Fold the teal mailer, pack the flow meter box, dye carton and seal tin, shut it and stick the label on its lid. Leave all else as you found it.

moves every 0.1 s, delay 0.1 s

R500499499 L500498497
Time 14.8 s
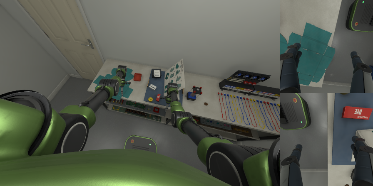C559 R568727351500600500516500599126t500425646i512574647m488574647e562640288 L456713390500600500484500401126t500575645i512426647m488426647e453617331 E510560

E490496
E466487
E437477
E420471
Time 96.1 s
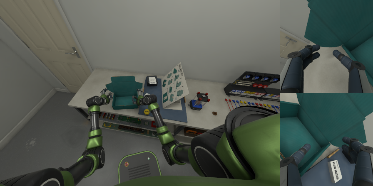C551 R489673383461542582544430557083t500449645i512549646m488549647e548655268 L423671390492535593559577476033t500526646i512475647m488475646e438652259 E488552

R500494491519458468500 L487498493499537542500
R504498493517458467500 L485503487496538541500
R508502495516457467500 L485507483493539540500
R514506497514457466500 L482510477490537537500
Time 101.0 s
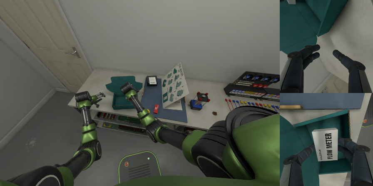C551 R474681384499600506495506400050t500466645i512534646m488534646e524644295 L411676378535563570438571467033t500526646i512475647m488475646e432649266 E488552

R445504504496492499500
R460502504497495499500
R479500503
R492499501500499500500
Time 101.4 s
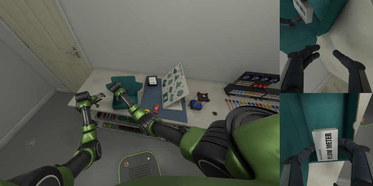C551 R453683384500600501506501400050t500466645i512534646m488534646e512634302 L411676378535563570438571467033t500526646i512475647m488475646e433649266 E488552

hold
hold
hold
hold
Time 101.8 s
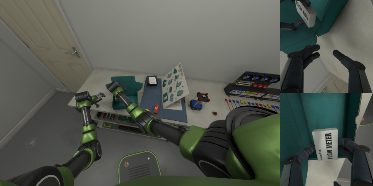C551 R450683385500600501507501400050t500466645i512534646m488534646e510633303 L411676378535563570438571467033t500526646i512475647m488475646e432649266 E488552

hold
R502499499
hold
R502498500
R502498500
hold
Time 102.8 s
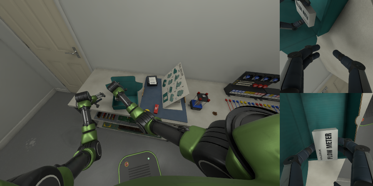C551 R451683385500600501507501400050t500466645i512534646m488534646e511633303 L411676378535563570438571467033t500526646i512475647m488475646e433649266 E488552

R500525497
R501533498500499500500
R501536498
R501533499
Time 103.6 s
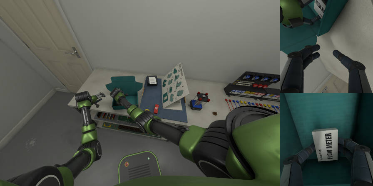C551 R451703384500600500508500400050t500466645i512534646m488534646e510632304 L411676378535563570438571467033t500526646i512475647m488475646e433649266 E488552

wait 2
R501499499t500506499i500495499m500495499
R501498499t500502500i500498500m500498500
R501496499t500499500i500501500m500501500
R501493499t500498500i500502500m500502500
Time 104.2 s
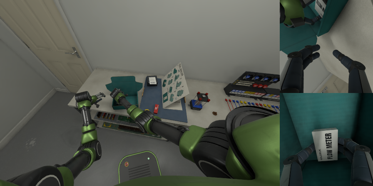C551 R451703384500600500508500400051t500465645i512534646m488534647e510632304 L411676378535563570438571467033t500526646i512475647m488475646e433649266 E488552

R501488499t500497500i500503500m500503500
R502482499t500496500i500504500m500504500
R502472499500501500500t500495500i500505500m500505500
R502464499499503501500t500496500
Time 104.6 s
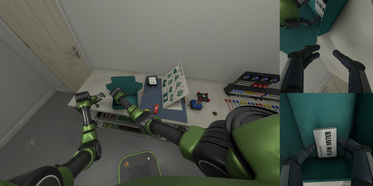C551 R451699384500600500508500400059t500462645i512537646m488537647e510632303 L411676378535563570438571467033t500526646i512475647m488475646e433649266 E488552

R503460497496509505500m500503500
R506463494493518510500
R509471491490530516500
R511480490487540520500
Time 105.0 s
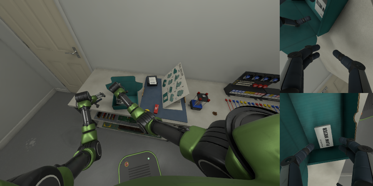C551 R451687383494600497498496400064t500459645i512540646m488541647e512633303 L411676378535563570438571467033t500526646i512475647m488475646e433649266 E488552

R513486491485546523500
R514487494485548523500
R516487497486549523500
R519488500487549523500
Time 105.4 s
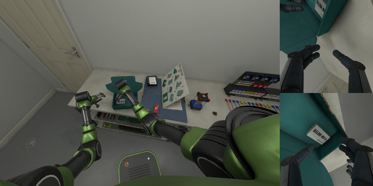C551 R455680380460592492446470421065t500459645i512540646m488541647e518637302 L411676378535563570438571467033t500526646i512475647m488475646e432649266 E488552

R523489502488549523500
R526489504488549522500
R530490505487550521500
R534491505487550520500 L501499499
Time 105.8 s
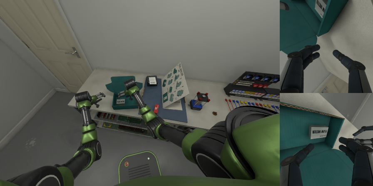C551 R462676382437577512424442469065t500459645i512540646m488541647e527642298 L411676378535563570438571467033t500526646i512475647m488475646e432649266 E488552

R540494505487551520500
R544495504487551519500
R548497503487551519500
R550499501486551518500
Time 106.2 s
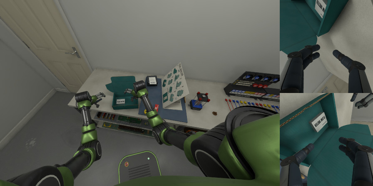C551 R476673384436565541440425526065t500459645i512540646m488541647e535648292 L411676378535563570438571467033t500526646i512475647m488475646e432649266 E488552

R553502498485551518500
R554504495484550517500
R555507492484550516500
R555508489483550516500
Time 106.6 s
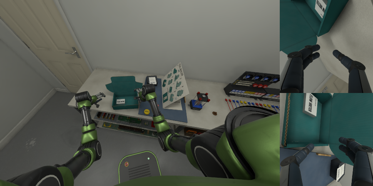C551 R495674385456563564486425565065t500459645i512540646m488541647e543652283 L411676378535563570438571467033t500526646i512475647m488475646e432649266 E488552

R554511486481551516500
R553512483480550516500
R550514481479550515500
R547515479479549515500
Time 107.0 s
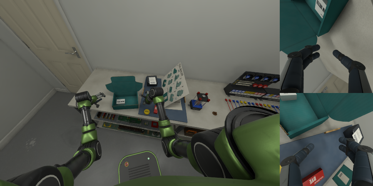C551 R515678380485573566544445571065t500459645i512540646m488541647e548654276 L411676378535563570438571467033t500526646i512475647m488475646e432649266 E488552

R542516478477549515500
R538516478476549515500
R533516478475548514500
R530515479475547514500
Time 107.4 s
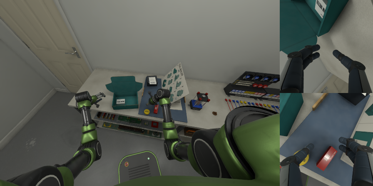C551 R530685372505589545587474542065t500459645i512540646m488541647e551655272 L411676378535563570438571467033t500526646i512475647m488475646e432649266 E488552

R525513482474546514500
R521510485475544514500
R515507490479536512500
R510504493484527508500
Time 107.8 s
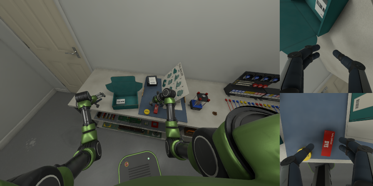C551 R539690366505599511600496492065t500459645i512540646m488541647e552655274 L411676378535563570438571467033t500526646i512475647m488475646e432649266 E488552

R505502496491515504500
R502500497496507502500
hold
R500499499500500500500
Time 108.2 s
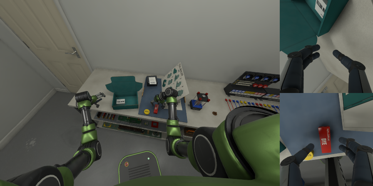C551 R541690364500600500596500474065t500459645i512540646m488541647e553654276 L411676378535563570438571467033t500526646i512475647m488475646e432649266 E488552

hold
R500500499t500504500i500496500m500496500
R500503499t500505500i500495500m500495500
R500507498t500505500i500495500m500495500
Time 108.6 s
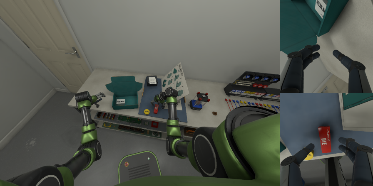C551 R541691364500600500597500474061t500460645i512539646m488539647e553654276 L411676378535563570438571467033t500526646i512475647m488475646e432649266 E488552

R499513497t500505500i500495500m500495500
R499518496t500505500i500495500m500495500
R499521497t500505500i500495500m500495500
R500520498t500504500i500495500m500495500
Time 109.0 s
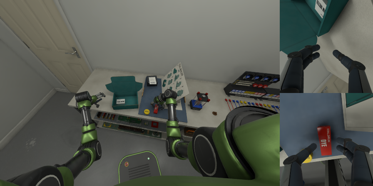C551 R541696363500600499597500474050t500467645i512533646m488533647e553655274 L411676378535563570438571467033t500526646i512475647m488475646e432649266 E488552

R500516499t500505500i500495500m500495500
R500511499t500504500i500495500m500495500
R500506499t500504500i500495500m500495500
Rt500504500i500495500m500495500
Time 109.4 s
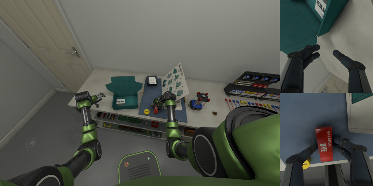C551 R541701363500600500597500474039t500472645i512527646m488528647e553655273 L411676378535563570438571467033t500526646i512475647m488475646e432649266 E488552

Rt500504500i500495500m500495500
Rt500504500i500495500m500495500
Rt500499500i500501500m500498500
R500499499t500503499i500498499m500498499
R500494499t500507498i500496498m500496498
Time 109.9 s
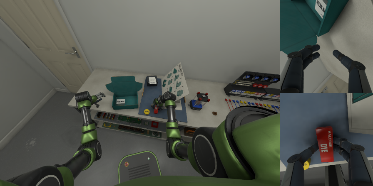C551 R541702363500600500597500474033t500474646i512524647m488523647e553655273 L411676378535563570438571467033t500526646i512475647m488475646e432649266 E488552

R500488499t500510497i500493498m500494498
R500479499501499499500
R499474500502496498500t500508498
R495477502505487496500
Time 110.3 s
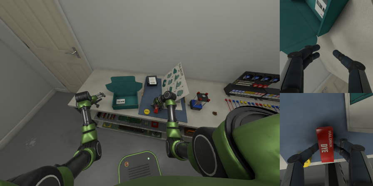C551 R541698363500600500597500474030t500476645i512523646m488523646e553655273 L411676378535563570438571467033t500526646i512475647m488475646e432649266 E488552

R490485505509476492500
R485494509515464488500
R481499514519455486500
R477499518522450485500
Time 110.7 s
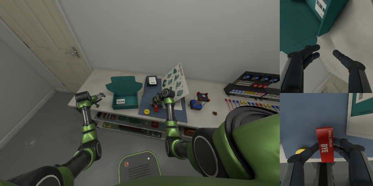C551 R538692365508599511600492499030t500476645i512523646m488523646e552655274 L411676378535563570438571467033t500526646i512475647m488475646e432649266 E488552

R474496522522448485500
R470491523523447485500
R468487524522447486500
R465484522522447486500
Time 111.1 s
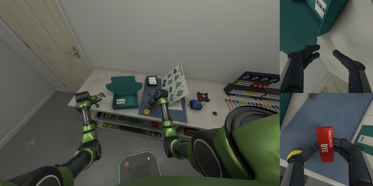C551 R529691374508590544579468552030t500476645i512523646m488523646e550654275 L411676378535563570438571467033t500526646i512475647m488475646e432649266 E488552

R462482521521446486500
R460481518521446485500
R458480516520446485500
R458481511519446484500
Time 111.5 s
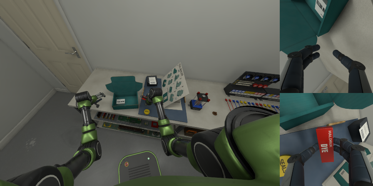C551 R515685382485575564526440576030t500476645i512523646m488523646e547654278 L411676378535563570438571467033t500526646i512475647m488475646e432649266 E488552

R458482508518446484500
R460484504517446483500
R461486501516446482500
R464489498515446481500
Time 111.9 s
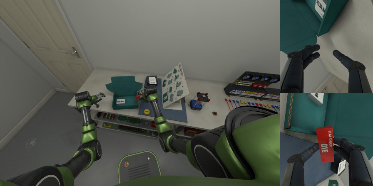C551 R499679386456566561465425557030t500476645i512523646m488523646e544652283 L411676378535563570438571467033t500526646i512475647m488475646e432649266 E488552

R467492496514446480500
R471495495513446479500
R474497494513446478500
R479500494512447477500
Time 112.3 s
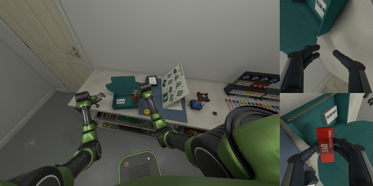C551 R487676384439570537426433505030t500476645i512523646m488523646e539650288 L411676378535563570438571467033t500526646i512475647m488475646e432649266 E488552

R482503494511447476500
R486505497511447475500
R488507499511448474500
R490508502511448474500
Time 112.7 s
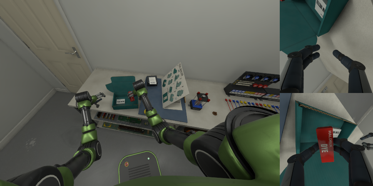C551 R480677382447584508427459446030t500476645i512523646m488523646e534647294 L411676378535563570438571467033t500526646i512475647m488475646e432649266 E488552

R491508505510449473500
R491509508511449473500
R490509511511452474500
R491508511509460479500
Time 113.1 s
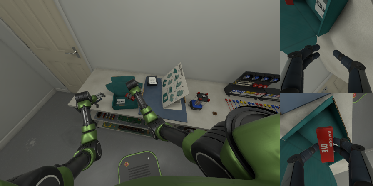C551 R477680383473596495461484409030t500476645i512523646m488523646e528643298 L411676378535563570438571467033t500526646i512475647m488475646e432649266 E488552

R493506508507471485500
R496503504504483492500
R499501501
hold
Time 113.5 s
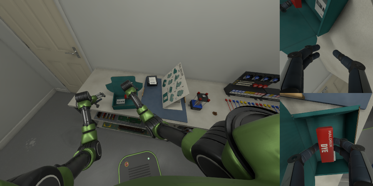C551 R474683387500600500506500400030t500476645i512523646m488523646e524641299 L411676378535563570438571467033t500526646i512475647m488475646e433649266 E488552

hold
R502502499
R502506499
R502515500
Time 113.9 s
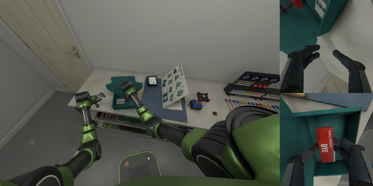C551 R474684387500600500508500400030t500476645i512523646m488523646e524641299 L411676378535563570438571467033t500526646i512475647m488475646e432649266 E488552

R502524500
R502533500
R501537499
R501533499
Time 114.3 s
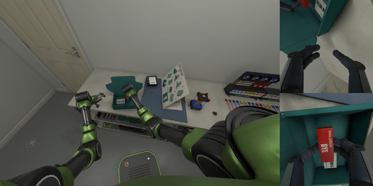C551 R474693388500600500508500400030t500476645i512523646m488523646e524642299 L411676378535563570438571467033t500526646i512475647m488475646e432649266 E488552

R501526499
R501516499
R501510499
hold
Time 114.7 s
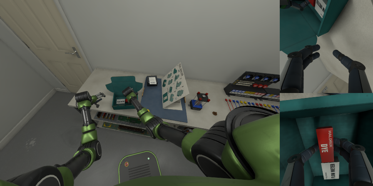C551 R475702388500600500508500400030t500476645i512523646m488523646e524642298 L411676378535563570438571467033t500526646i512475647m488475646e432649266 E488552

hold
hold
Rt500505499i500495499m500495499
R500497499t500502500i500498500m500498500
R500496499t500499500i500501500m500501500
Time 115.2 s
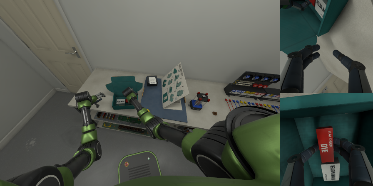C551 R474703388500600500508500400031t500476645i512523646m488523646e524642298 L411676378535563570438571467033t500526646i512475647m488475646e432649266 E488552

R501493499t500498500i500502500m500502500
R501488499t500497500i500503500m500503500
R501482499t500496500i500504500m500504500
R501471499t500488500i500512500m500512500
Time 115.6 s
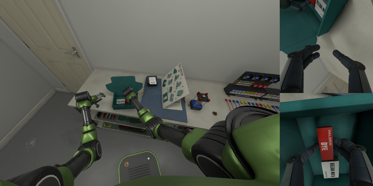C551 R474701388500600500508500400036t500472645i512526646m488526647e524642298 L411676378535563570438571467033t500526646i512475647m488475646e432649266 E488552

R501463498500502502500t500481500i500520500m500520500
R501460496498509507500t500482500i500519500m500519500
R502465492496519512500
R501474489493531520500
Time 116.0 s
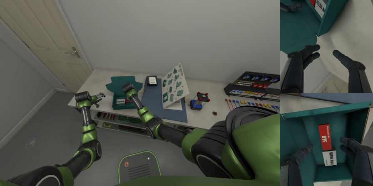C551 R474688387495600499502499400074t500454645i512545647m488545647e525642298 L411676378535563570438571467033t500526646i512475647m488475646e433649266 E488552

R501482487492539525500t500498500
R502486489491544528500
R502486492491546529500
R503486495491547530500
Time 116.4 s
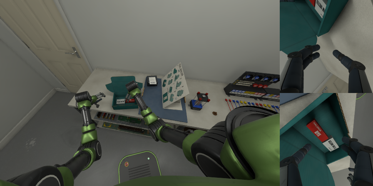C551 R474681383464593499458483411080t500451645i512548647m488548647e529645296 L411676378535563570438571467033t500526646i512475647m488475646e432649266 E488552

R505486498491548530500
R508486500491548529500
R512487502491548528500
R516488504491548528500
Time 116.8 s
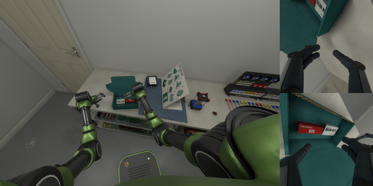C551 R475676383438576520427453450080t500451645i512548647m488548647e535648290 L411676378535563570438571467033t500526646i512475647m488475646e432649266 E488552

R519489505491548528500
R523490505491548527500
R527492504490549527500
R531495502490549526500
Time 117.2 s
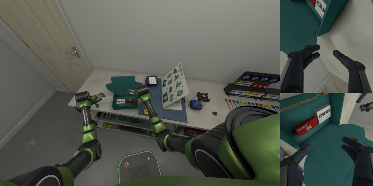C551 R480672385435560547430428495080t500451645i512548647m488548647e540652283 L411676378535563570438571467033t500526646i512475647m488475646e432649266 E488552

R534498501490549526500
R537501498489549526500
R539505496488549526500
R540508492487549525500
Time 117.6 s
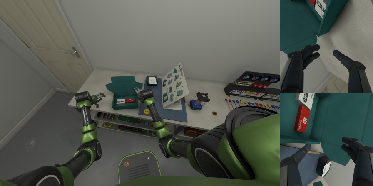C551 R494671387459549577474413542080t500451645i512548647m488548647e544654276 L411676378535563570438571467033t500526646i512475647m488475646e432649266 E488552

R540510489487549525500
R539513485486549524500
R537515482486549524500
R534516479485549524500
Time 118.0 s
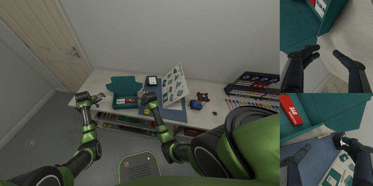C551 R509676383493556583531423555080t500451645i512548647m488548647e548655270 L411676378535563570438571467033t500526646i512475647m488475646e432649266 E488552

R531518476484549524500
R526518473483549524500
R521519472483548524500
R515518471483548524500
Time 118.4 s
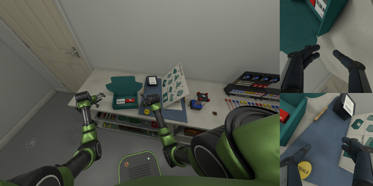C551 R520683375520573565579449534080t500451645i512548647m488548647e549656265 L411676378535563570438571467033t500526646i512475647m488475646e432649266 E488552

R510517471482548525500
R504514471482547525500
R499512473481546525500
R493508477481545525500
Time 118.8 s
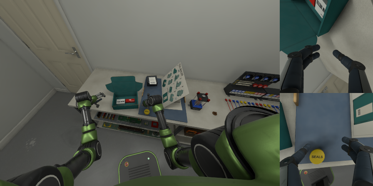C551 R524689364524592533597479488080t500451645i512548647m488548647e551656263 L411676378535563570438571467033t500526646i512475647m488475646e432649266 E488552

R489505480482543525500
R489502486485536521500
R491500490489526516500
R494499495494515509500
